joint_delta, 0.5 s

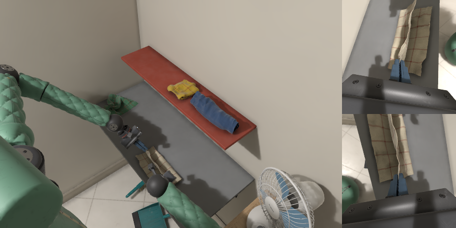R joints 60 19 -94 121 -153 78 6, 545 184 62, 44 34 -83, 87 5 48, 2. L joints 73 88 -110 123 90 -18 105, 560 413 57, 43 -55 -72, -87 -3 -50, 2. Torso joints 749. Base. Camera 208 -330 1164, 39 57 -72, 82 -57 0

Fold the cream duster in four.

R479498460503405500525498 L465498483504322576619499 B500500500
